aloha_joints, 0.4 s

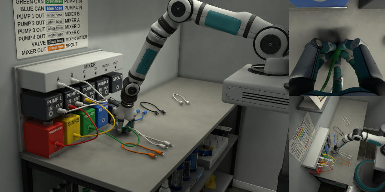R joints -2 68 85 140 -15 5, 692 -14 13, 28 -15 -95, -80 -58 -14, 14, tips 0 -17 144, 18 -6 144, 9 12 143, -7 12 142, -13 -6 142. Torso joints 878. Base. Camera -117 1256 641, 46 -84 -29, -87 -49 3
[-0.041, 1.180, 1.485, 2.446, -0.254, 0.095, 0.09, 0.000, -0.017, 0.144, 0.018, -0.006, 0.144, 0.009, 0.012, 0.143, -0.007, 0.012, 0.142, -0.013, -0.006, 0.142, 0.878, 0.000, 0.000, 0.000]

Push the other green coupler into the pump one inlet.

[-0.055, 1.180, 1.518, 2.103, -0.238, 0.441, 0.00, 0.000, -0.011, 0.141, 0.005, -0.002, 0.137, 0.003, 0.004, 0.137, -0.003, 0.004, 0.138, -0.006, -0.001, 0.138, 0.878, 0.000, 0.000, 0.000]
